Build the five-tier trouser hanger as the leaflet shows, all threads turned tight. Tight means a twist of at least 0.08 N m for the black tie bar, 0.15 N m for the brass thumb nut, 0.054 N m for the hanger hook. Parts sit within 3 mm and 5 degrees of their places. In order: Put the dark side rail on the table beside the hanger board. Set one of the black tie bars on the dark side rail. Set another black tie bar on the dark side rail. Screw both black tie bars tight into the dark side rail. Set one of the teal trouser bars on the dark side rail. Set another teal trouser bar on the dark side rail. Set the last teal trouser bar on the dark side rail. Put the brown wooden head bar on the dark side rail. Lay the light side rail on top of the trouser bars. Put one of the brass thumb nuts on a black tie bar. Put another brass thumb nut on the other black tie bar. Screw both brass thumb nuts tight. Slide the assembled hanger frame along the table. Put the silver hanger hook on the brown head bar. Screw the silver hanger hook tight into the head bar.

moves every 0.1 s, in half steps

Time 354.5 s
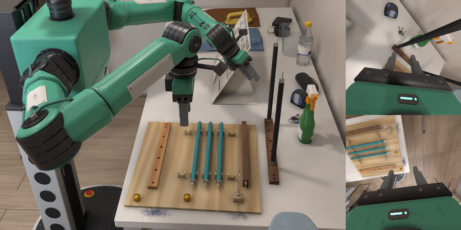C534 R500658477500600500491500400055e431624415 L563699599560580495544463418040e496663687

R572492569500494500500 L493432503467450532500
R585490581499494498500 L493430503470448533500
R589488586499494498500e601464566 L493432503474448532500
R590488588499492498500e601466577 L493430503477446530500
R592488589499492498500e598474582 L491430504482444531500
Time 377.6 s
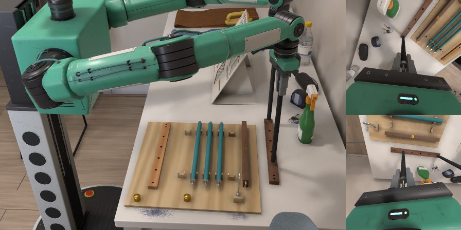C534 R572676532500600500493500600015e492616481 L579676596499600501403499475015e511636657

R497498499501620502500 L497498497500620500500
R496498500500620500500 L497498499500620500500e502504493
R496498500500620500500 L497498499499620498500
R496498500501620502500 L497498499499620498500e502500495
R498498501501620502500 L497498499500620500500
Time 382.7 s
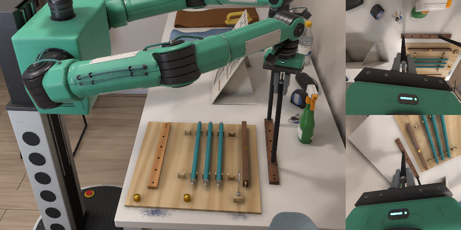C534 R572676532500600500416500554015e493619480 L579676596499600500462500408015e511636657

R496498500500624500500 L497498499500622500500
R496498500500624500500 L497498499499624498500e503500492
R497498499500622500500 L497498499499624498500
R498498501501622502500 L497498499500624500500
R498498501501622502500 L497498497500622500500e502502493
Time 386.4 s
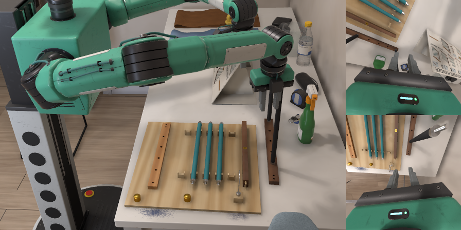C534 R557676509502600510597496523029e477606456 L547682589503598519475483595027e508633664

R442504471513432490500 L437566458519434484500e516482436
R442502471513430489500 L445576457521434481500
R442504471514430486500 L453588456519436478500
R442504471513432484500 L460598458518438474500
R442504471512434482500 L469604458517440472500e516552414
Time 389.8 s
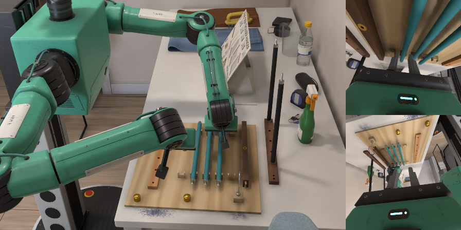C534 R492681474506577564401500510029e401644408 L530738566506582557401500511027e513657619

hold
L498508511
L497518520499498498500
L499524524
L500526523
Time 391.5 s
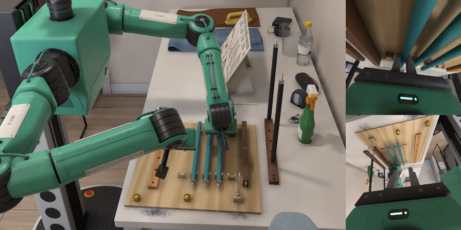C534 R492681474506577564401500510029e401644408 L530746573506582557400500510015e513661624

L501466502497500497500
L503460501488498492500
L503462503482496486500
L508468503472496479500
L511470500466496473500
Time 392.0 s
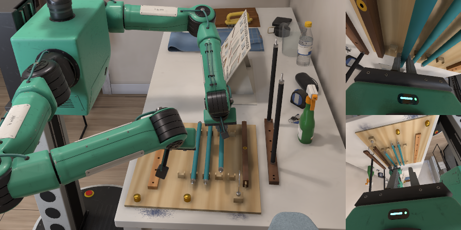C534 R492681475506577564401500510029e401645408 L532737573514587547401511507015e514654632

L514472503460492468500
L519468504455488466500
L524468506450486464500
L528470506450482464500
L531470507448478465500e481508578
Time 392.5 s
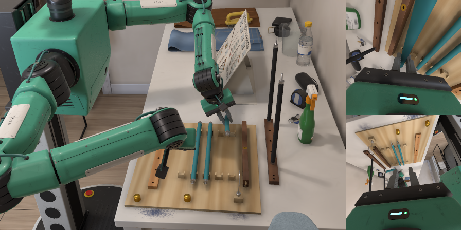C534 R492681475506577564401500510029e401645408 L538730573539591513410541485015e512651654

L533470509448474466500
L534470510449470468500
L537474512451466472500
L539476513449464475500
L542478514450462476500
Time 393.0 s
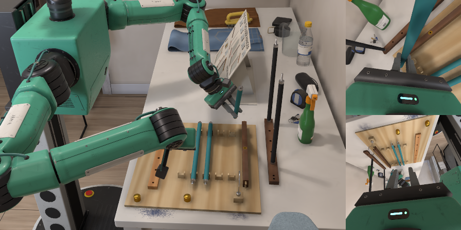C534 R492681475506577564401500510029e401645408 L547723576563577489434547441015e506658671

L543480518452460480500e478544532
L543482518450458483500e481542522
L543484518453458488500
L543488518456458491500
L541490518459460494500
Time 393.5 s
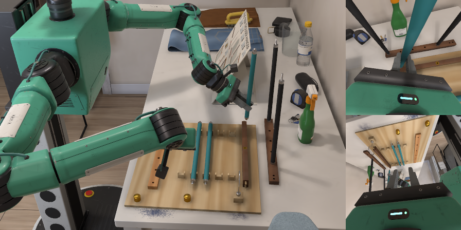C534 R492681475506577564401500510029e401644408 L559719580578561487469521407015e501670677

L538496515464466497500
L549504509473474497500e499522487
L563514503482482498500e507514478
L568520499489490500500e511510472
L561522496
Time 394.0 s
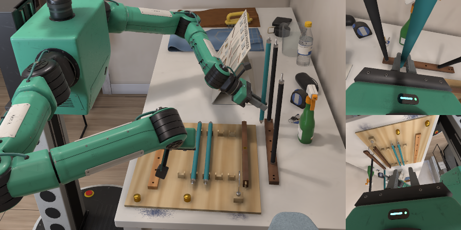C534 R492681474506577564401500510029e401645408 L574722582581558492490500400015e501676673

L544522498
L525522499
L509514501
hold
hold
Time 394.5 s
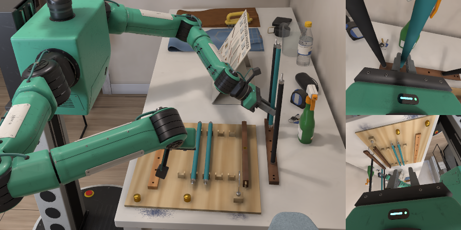C534 R492681475506577564401500510029e401645408 L581727581581557491490499401015e501678670

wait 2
L498500501
L498504501
L496508501
L496510501
L496510500
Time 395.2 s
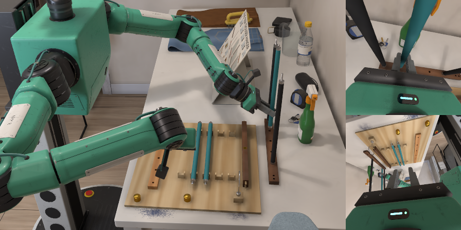C534 R492681474506577564401500510029e401645408 L581728581581557492490500401015e501679670

L497510499
L498508501
L499508503
L499510503
L498508501
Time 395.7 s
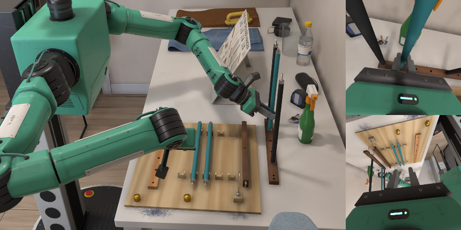C534 R492681475506577564401500510029e401645408 L580732581581558492490500401015e501681669

L498508501
L498510501e502500495
L499508503
hold
L499498503
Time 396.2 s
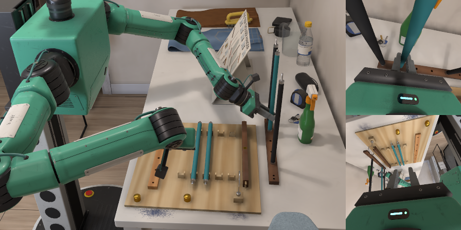C534 R492680475507577564401500510029e401645408 L580732581582557492490500401015e501681669

hold
hold
hold
hold
hold
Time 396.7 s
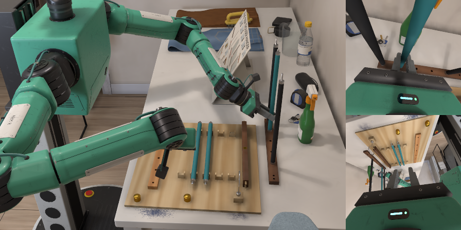C534 R492681475506577564401500510029e401645408 L580732581581557492490500401015e501680669

L499500503500500500514
hold
hold
hold
L488494502
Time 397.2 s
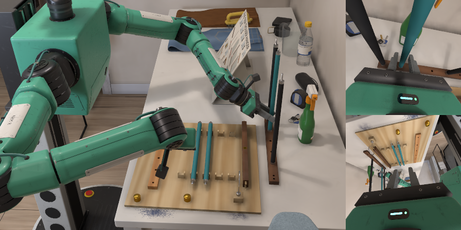C534 R492681474506577564401500510029e401645408 L580733581581557492490500401029e501681669

L472490505
L451488506503502501500
L429486506506506504500
L425488501513512512500
L437494492522520519500e511466502
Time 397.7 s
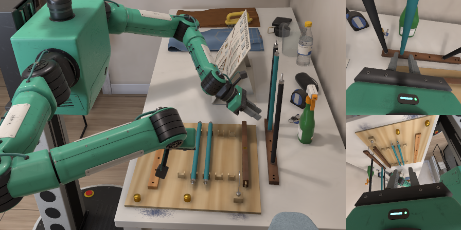C534 R492680475506577564401500510029e401645408 L566730581577563491483506402029e499680674

L451498485534530526500
L450502483539536530500
L445502480543538533500
L442502482544540537500
L440500483547540538500
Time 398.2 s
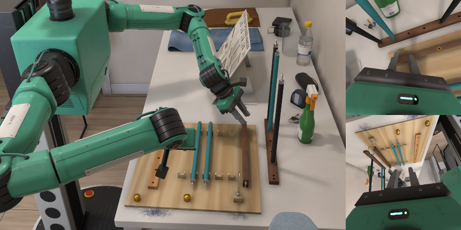C534 R492681475506577564401500510029e401645408 L552731576553585496448529420029e505667669

L440502485546540536500
L440506485546542536500
L441508486544540537500
L441512486544540537500e522476423
L442516488546540536500
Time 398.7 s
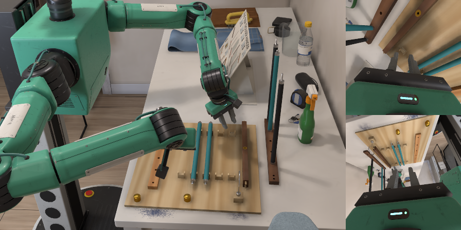C534 R492681475506577564401500510029e401645408 L537733572525595518414531459029e511659653

L444516488546540536500
L444516489543538535500
L451514491539534530500
L457512493534532527500
L463508493529526525500
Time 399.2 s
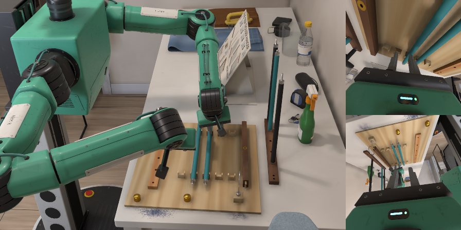C534 R492681474506577564401500510029e401644408 L524737568509588546401511497029e514659632

L470506494524522518500e498498441
L477506496518518514500e499488447
L484502498513512510500e499480460
L490500502508506505500e499488475
hold
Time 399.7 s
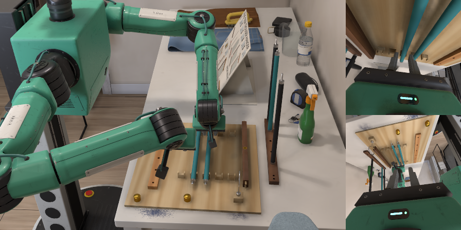C534 R492681474507577564401500510029e401645408 L520738567506582557400500510029e513656621

hold
hold
L498498501
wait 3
L498508511500500500496
L497518520
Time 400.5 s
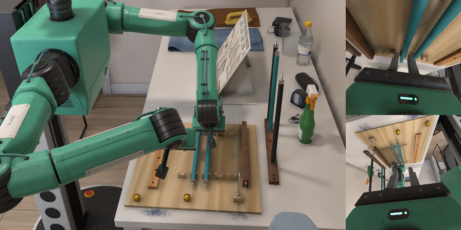C534 R492681474506577564401500510029e401645408 L520739568506582557400500510025e513657621

L499524524
L500524522498500501500
L501524519
L500520517
L500512511
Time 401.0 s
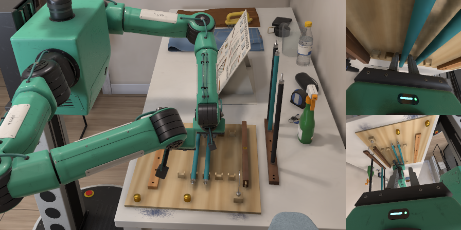C534 R492681475506577564401500510029e401645408 L520746573505582557400500510025e513660625

L498504505
hold
L499498503500500500475
hold
hold
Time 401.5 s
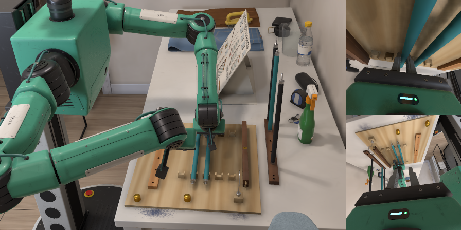C534 R492681474506577564401500510029e401645408 L520746573505582557400500510015e513660626

L498498501
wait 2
L499482503
L501466502497500497500
L503460501488498492500
L504464500481498484500e504470533
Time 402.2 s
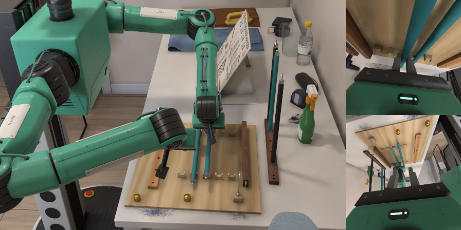C534 R492681474506577564401500510029e401645408 L521740573509585553401504509015e514657628

L510468498472496479500e503470542
L513470495466496474500e501474553
L519470495460492468500e498482567
L524470495454488464500e495484575
L530468495450484464500
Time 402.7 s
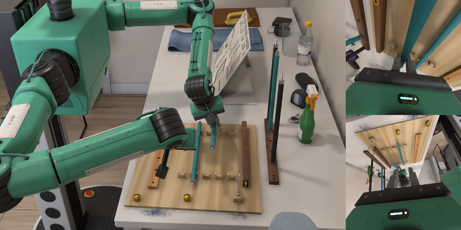C534 R492681475506577564401500510029e401645408 L526733572531592523406533495015e514651644

L534470493450482464500
L538470494450478464500
L540470493448474466500
L545472493449470468500
L547474493450466470500e485534540
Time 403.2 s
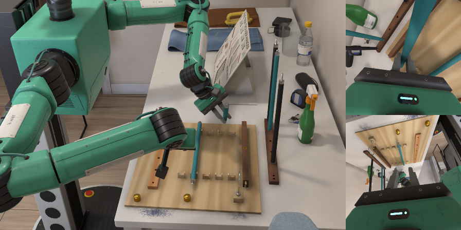C534 R492681475506577564401500510029e401645408 L537725570557582494425549455015e510655661

L549474494449464473500e485538534
L552476495450462476500e486544525
L552480495452460480500e488548513
L554482494451458485500e489550504
L556484495453458488500e490548497
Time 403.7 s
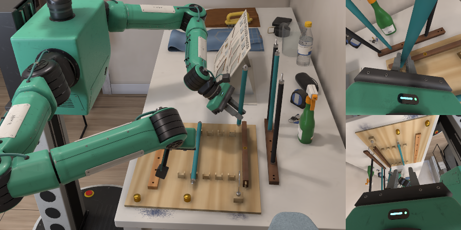C534 R492681474506577564401500510029e401645408 L551720568575565486458531415015e506666666

L557488497453458490500e492546490
L551492498459460494500
L546496497464466497500
L556504495473474497500
L568514493482482498500e504518471
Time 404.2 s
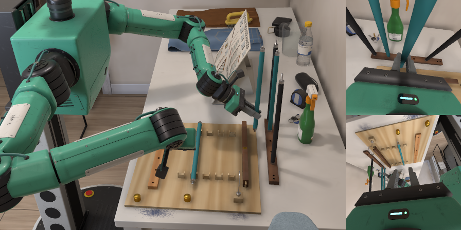C534 R492681475506577564401500510029e401645408 L566720566581557491488503401015e505676662

L571520494491492499500e506508472
L562524493e505506474
L542524497500500500500
L523522500
L509514501
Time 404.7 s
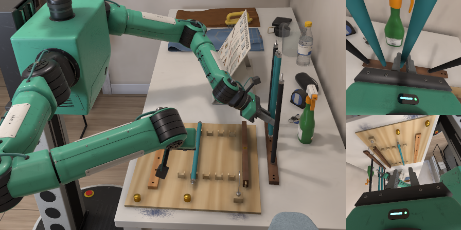C534 R492681475506577564401500510029e401644408 L579727565582557492490500400015e506679657

hold
hold
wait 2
L499500503
L498504501
L498506501
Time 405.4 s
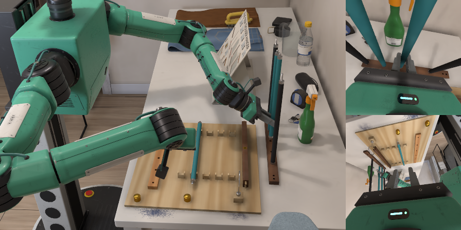C534 R492681475506577564401500510029e401644408 L579728565582557492490500401015e506679656

L498508501
L498508501
L498508501
L499508503
L499508503
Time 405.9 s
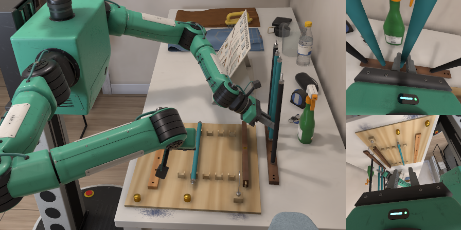C534 R492681475506577564401500510029e401644408 L579731565582557492490501401015e505681656

L499508503
L498508501
L498508501
L498508501
hold
